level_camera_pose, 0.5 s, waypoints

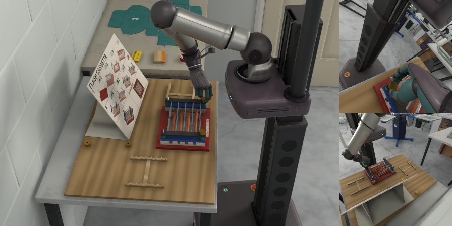R 132 1243 1631, 0 100 0, 46 0 -89, 17, tips 14 30 124, 24 61 125, 7 62 126, -10 41 57, -22 41 52. Base. Camera 1345, -1 63 78, 100 1 0
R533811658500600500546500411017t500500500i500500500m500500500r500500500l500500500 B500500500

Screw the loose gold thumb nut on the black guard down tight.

R533811658500600500509500400001t506531487i497487495m498484493r499501499l500501499
